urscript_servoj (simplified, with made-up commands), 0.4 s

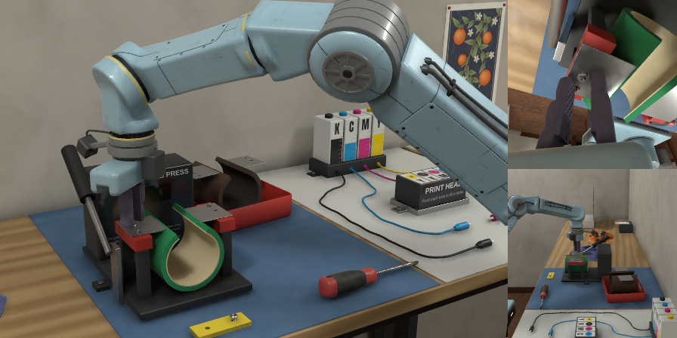R joints -66 46 -36 70 1 86 146, 476 451 131, 1 0 -100, 63 -78 0, 18. Torso joints 417. Camera -409 760 497, 83 -47 -31, -49 -87 0
servoj([-1.1526, 0.7964, -0.6367, 1.2214, 0.0244, 1.4970, 2.5553])
rq_move(192)
set_torso([0.417])

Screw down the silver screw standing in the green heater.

servoj([-1.0230, 0.7713, -0.3796, 1.1751, -0.1505, 1.4801, 1.7719])
